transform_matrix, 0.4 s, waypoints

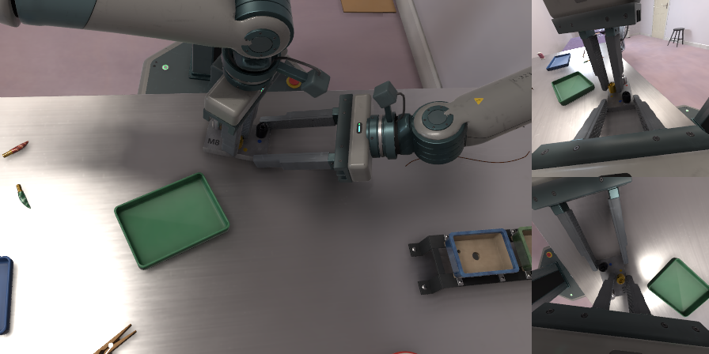R 485 7 36, 0 -1 -100, 88 -48 0, 27. L 475 54 18, -10 -89 -44, -99 11 0, 60. Camera 862 -22 672, -44 11 -89, -3 99 14
right matrix: 0.476 0.880 -0.003 0.485 0.880 -0.476 -0.006 0.007 -0.007 0.000 -1.000 0.036; gripper: 0.027
left matrix: -0.044 -0.994 -0.097 0.475 -0.433 0.106 -0.895 0.054 0.900 0.002 -0.435 0.018; gripper: 0.060

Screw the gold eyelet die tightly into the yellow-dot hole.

right matrix: 0.526 0.850 -0.001 0.486 0.850 -0.526 -0.006 0.007 -0.006 0.003 -1.000 0.036; gripper: 0.000
left matrix: -0.047 -0.995 -0.089 0.475 -0.439 0.100 -0.893 0.054 0.897 -0.003 -0.441 0.018; gripper: 0.050
